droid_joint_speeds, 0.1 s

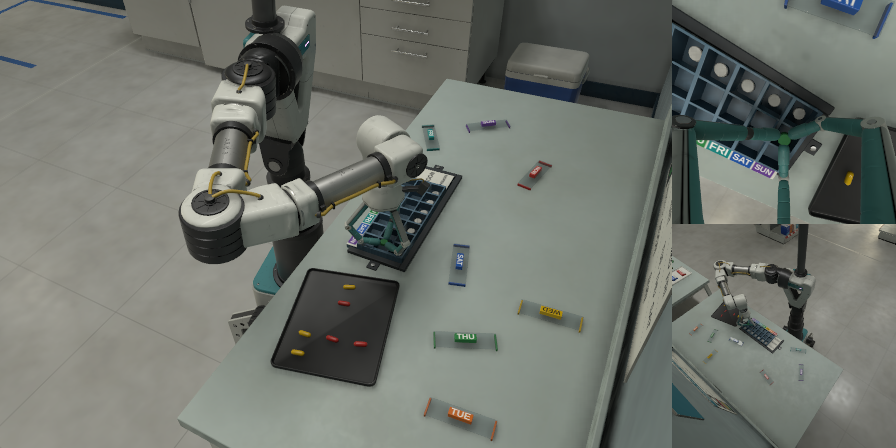R joints 88 78 -87 130 -94 88 -28, 351 -274 851, 0 0 -100, -16 -99 0, 13, tips 0 -12 166, 12 6 167, -12 7 167. Torso joints 284. Base. Camera 588 -1121 1744, -28 68 -68, 95 32 -7

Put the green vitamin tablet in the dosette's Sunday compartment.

[-0.01, 0.00, 0.00, 0.00, -0.01, -0.01, 0.00, 0.94, 0.000, 0.000, 0.000, 0.018, 0.017, 0.015, -0.010, 0.000, 0.010, 0.000, 0.000, 0.000, 0.00]
